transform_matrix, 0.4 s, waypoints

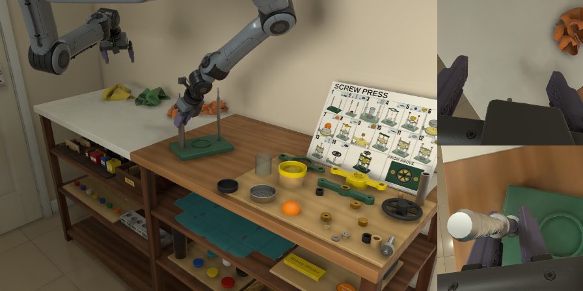R 436 11 127, 28 48 -83, 87 -50 0, 22. L 608 324 320, 54 16 -83, 31 -95 2, 94. Base. Camera -896 -480 648, 89 23 -40, 24 -97 -2
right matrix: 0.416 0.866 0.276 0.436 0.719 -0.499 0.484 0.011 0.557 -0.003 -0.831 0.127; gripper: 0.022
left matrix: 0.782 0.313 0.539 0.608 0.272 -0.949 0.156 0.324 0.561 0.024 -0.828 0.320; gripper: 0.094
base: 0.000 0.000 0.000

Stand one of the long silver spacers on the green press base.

right matrix: 0.417 0.866 0.277 0.437 0.718 -0.500 0.484 0.010 0.557 -0.003 -0.830 0.125; gripper: 0.036
left matrix: 0.782 0.312 0.539 0.608 0.272 -0.950 0.156 0.324 0.561 0.025 -0.828 0.320
